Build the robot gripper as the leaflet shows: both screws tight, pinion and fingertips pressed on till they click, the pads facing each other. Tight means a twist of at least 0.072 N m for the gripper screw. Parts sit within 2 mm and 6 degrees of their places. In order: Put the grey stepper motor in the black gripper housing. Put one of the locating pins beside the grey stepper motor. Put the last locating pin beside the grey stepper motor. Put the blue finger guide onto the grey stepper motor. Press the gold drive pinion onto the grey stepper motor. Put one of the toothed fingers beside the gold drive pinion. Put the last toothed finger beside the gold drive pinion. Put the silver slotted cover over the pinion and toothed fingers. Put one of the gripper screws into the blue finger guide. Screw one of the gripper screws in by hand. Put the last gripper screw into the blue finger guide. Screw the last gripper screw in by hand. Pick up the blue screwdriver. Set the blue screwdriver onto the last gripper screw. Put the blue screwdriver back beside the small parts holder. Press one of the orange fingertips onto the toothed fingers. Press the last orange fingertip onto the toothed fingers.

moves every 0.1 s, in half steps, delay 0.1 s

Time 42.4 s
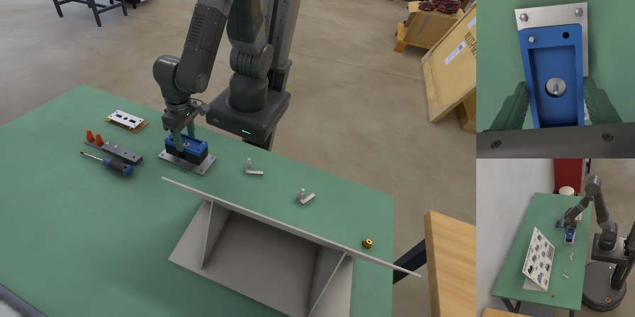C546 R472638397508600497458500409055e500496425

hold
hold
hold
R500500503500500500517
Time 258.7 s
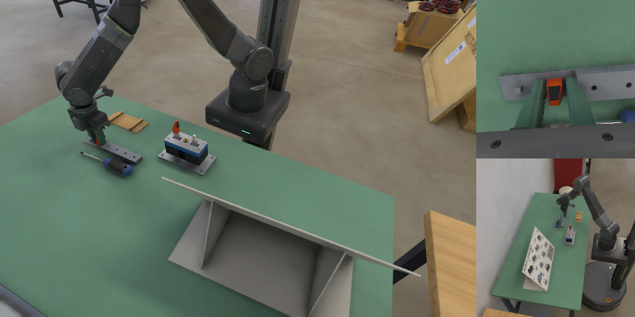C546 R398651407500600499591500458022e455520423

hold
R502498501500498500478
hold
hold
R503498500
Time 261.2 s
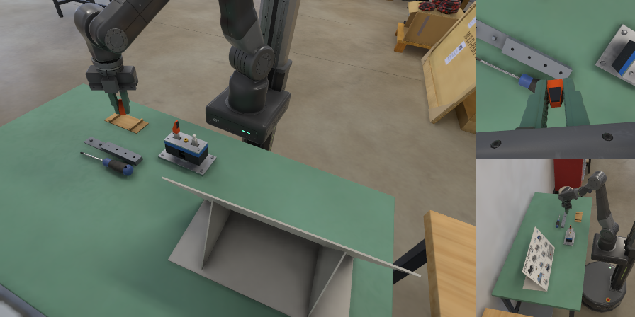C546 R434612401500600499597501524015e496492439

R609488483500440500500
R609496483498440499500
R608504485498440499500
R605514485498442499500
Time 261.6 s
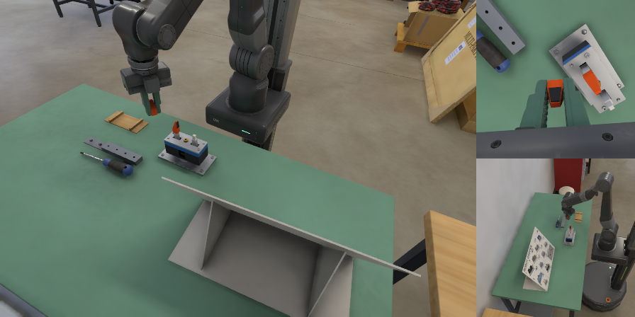C546 R457610398500600500576501565015e509489445

R595524486500448500500
R579532486501456498500
R557536490500468497500
R536538494498480499500
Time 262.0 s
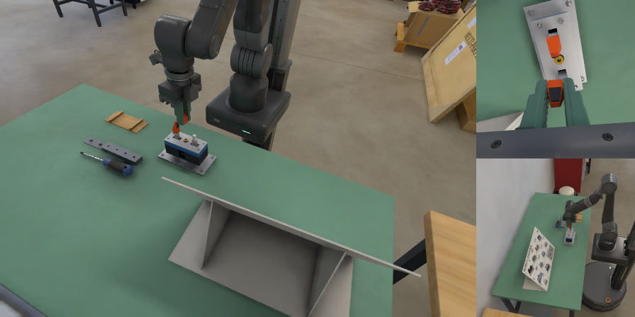C546 R476615395500600500548500588015e514488444

R520530497498490499500
R510520500
R503510500
R500502500500500500500
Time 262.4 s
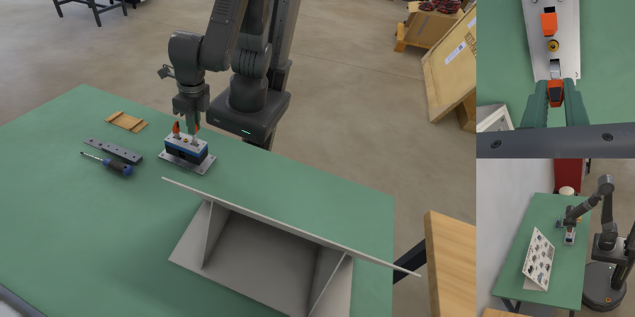C546 R480621394500600499542500591015e513489440

R499500502
hold
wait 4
R497500500
hold
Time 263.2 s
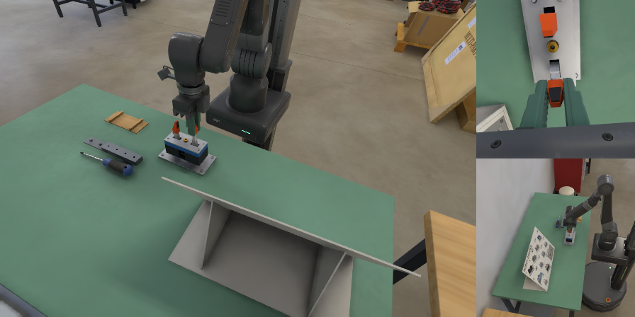C546 R480621394500600499542500591015e513489440

R500500500
hold
hold
hold
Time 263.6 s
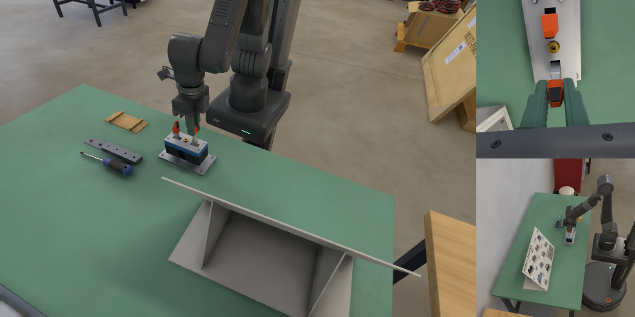C546 R480622394500600499542500591015e513489440

R500504503
R500508503503498500500
R500510500
R500508500500500500500
R500508500
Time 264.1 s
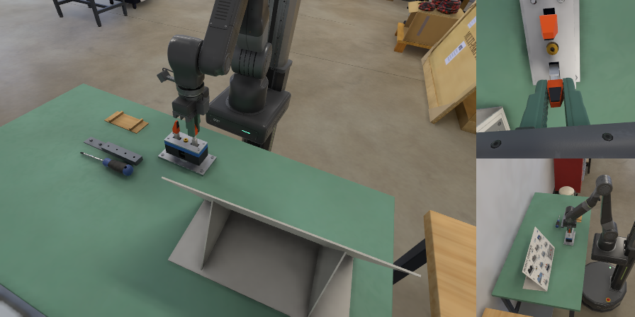C546 R480623394501600501541499591015e512490437

R502510501
R502510501
R500510503
R500512503
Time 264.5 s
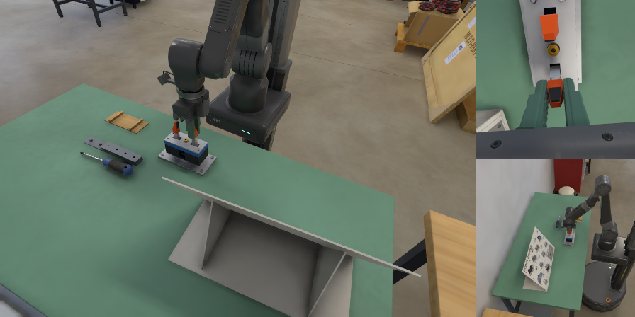C546 R480625394500600500541500591015e511491436

R502512501
R502514501
R502516501
hold
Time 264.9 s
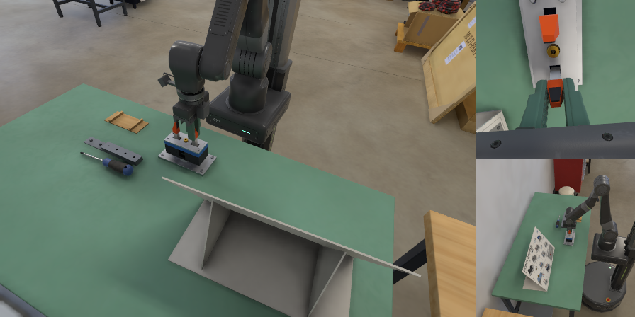C546 R480627394500600500541500591015e511491434

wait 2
R500504503
R500500503500500500510
R502500501500500500507
hold
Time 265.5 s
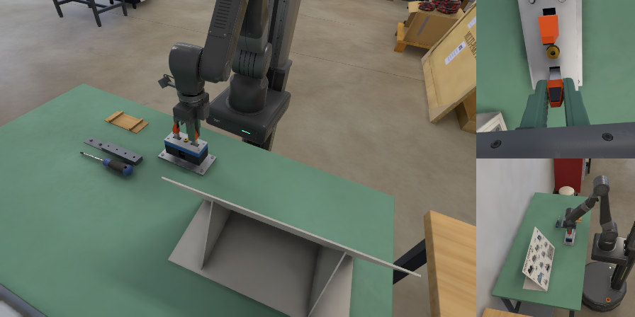C546 R480627394500600500541500591015e511491434

hold
hold
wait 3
R499490502
R499478502
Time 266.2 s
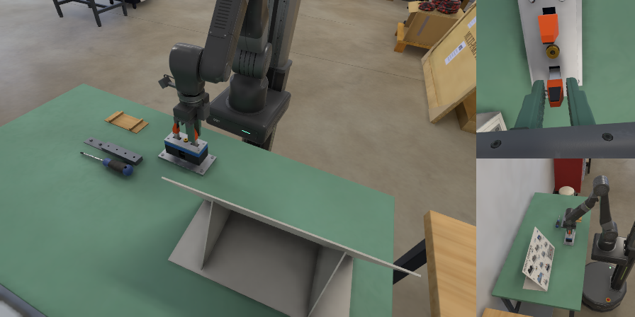C546 R480627394500600500541500591022e511491435

R500458500
R502442504
R511432518
R523430537500500500540
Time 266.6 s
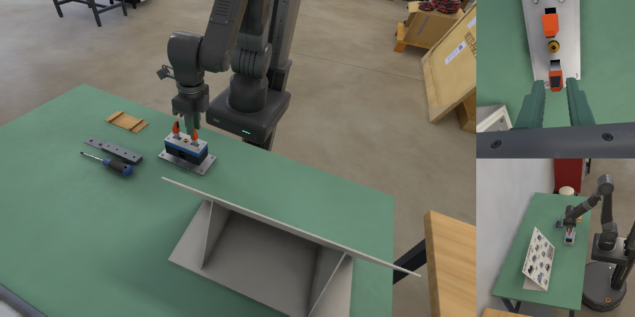C546 R480617395500600500541500591022e515488447

R533438554500500500540
R539448566500500500540
R542456571501500498537
R541460570
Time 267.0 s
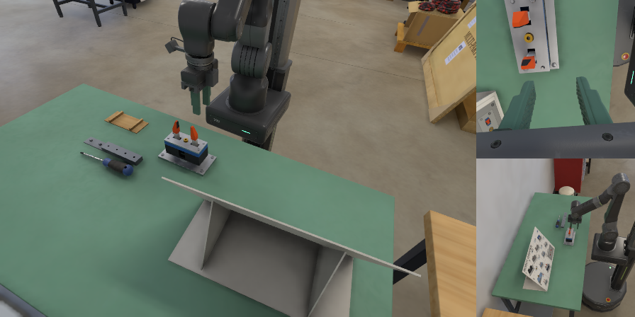C546 R487604407500600500541500591062e524486471

R535466560
R529472549500500500500
R520480530
R509488514
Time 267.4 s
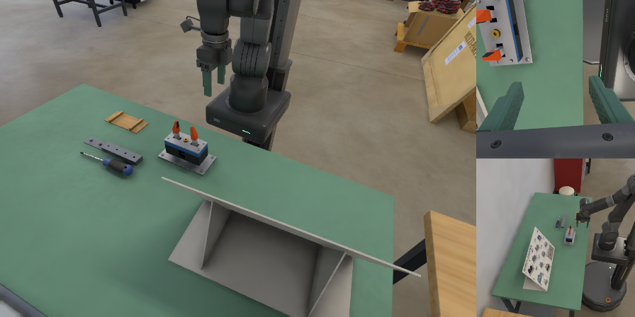C546 R494597419500600499541501591069e528490491

R502494504
hold
hold
hold
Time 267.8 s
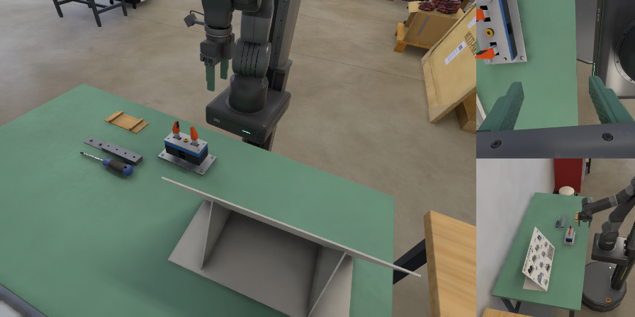C546 R495596420500600500541500591069e528490492

hold
hold
R500502497
hold
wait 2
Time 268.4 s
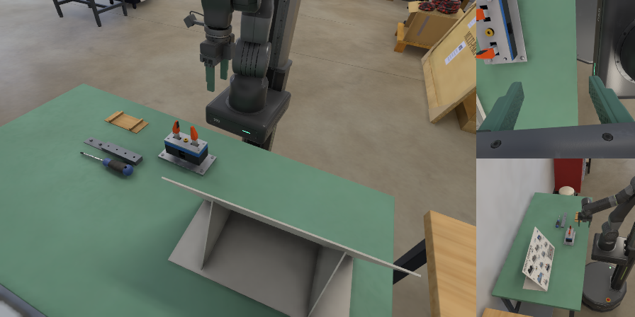C546 R495596420500600500541500591069e528490492

hold
hold
hold
hold
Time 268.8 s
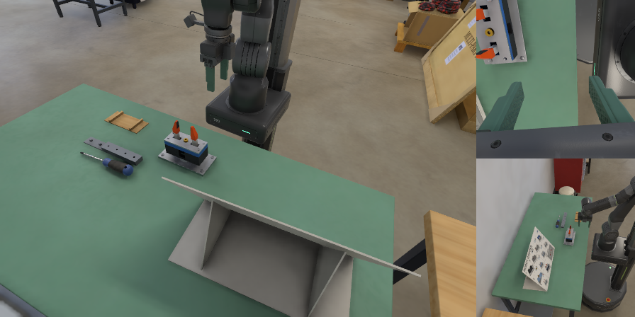C546 R495596420500600500541500591069e528490492

hold
hold
hold
hold
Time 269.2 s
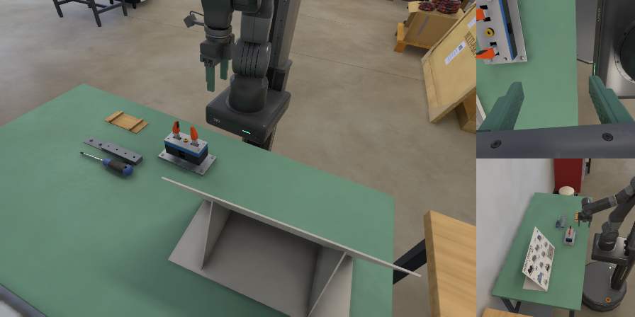C546 R495596420500600500541500591069e528490492

done
